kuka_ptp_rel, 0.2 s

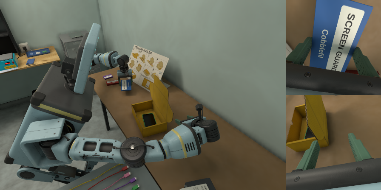R joints 127 24 -74 33 137 -95 -83, 684 -165 164, -14 86 -49, 99 17 0, 60. L joints 131 82 -86 119 94 -96 -57, 431 415 57, 1 0 -100, -100 8 -1, 82. Torso joints 243. Base. Camera 386 -755 783, 12 80 -59, 98 -17 -3

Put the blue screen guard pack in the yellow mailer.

R: PTP_REL {A1 -0.10, A2 -0.20, A3 -0.03, A4 -0.51, A5 -0.01, A6 -0.17, A7 -0.29}
L: PTP_REL {A1 3.84, A2 -4.84, A3 -2.60, A4 0.60, A5 1.67, A6 -0.36, A7 6.54}
L: GRIP(72.1)
SET_torso({t1 0.9})
